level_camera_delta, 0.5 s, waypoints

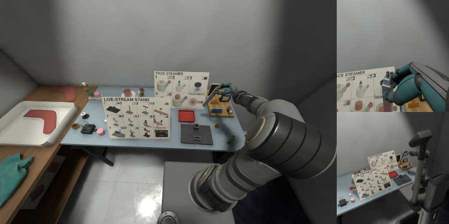R 273 415 484, -67 56 48, 46 -18 87, 15, tips 12 24 104, 20 52 106, 5 53 105. Base. Head 2 52. Camera 1543, 0 78 62, 100 0 0

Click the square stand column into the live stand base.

R439563442475464488485t503516495i499492497m500495498 B499500500 E499499
